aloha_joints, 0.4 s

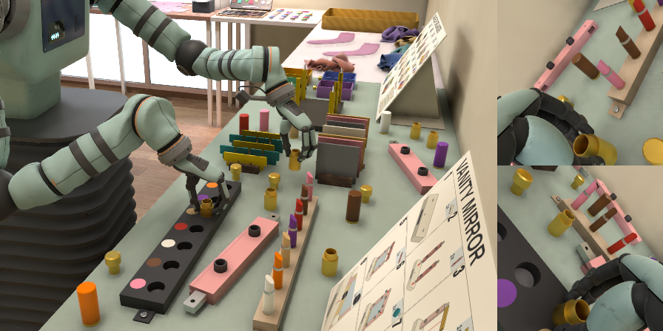R joints 10 18 -16 122 34 -102 59, 431 -192 37, 0 0 -100, 100 -2 0, 22, tips 13 20 105, 21 54 106, 5 55 105. L joints 55 14 -37 76 51 -80 42, 586 -9 75, 0 0 -100, -87 50 0, 19, tips 13 -23 104, 20 -55 105, 5 -54 105. Torso joints 240. Base. Camera 605 -982 513, -11 89 -43, 99 13 1
[0.958, 0.241, -0.654, 1.321, 0.887, -1.394, 0.736, 0.24, 0.013, -0.023, 0.104, 0.020, -0.055, 0.105, 0.005, -0.054, 0.105, 0.172, 0.315, -0.288, 2.136, 0.597, -1.785, 1.026, 0.27, 0.013, 0.020, 0.105, 0.021, 0.054, 0.106, 0.005, 0.055, 0.105, 0.240, 0.000, 0.000, 0.000]

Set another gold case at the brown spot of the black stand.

[0.842, 0.419, -0.558, 1.740, 1.081, -1.708, 0.889, 0.06, 0.014, -0.034, 0.102, 0.019, -0.049, 0.104, 0.005, -0.048, 0.103, 0.184, 0.301, -0.274, 2.158, 0.621, -1.837, 1.034, 0.50, 0.013, 0.012, 0.105, 0.021, 0.066, 0.106, 0.005, 0.066, 0.105, 0.240, 0.000, 0.000, 0.000]
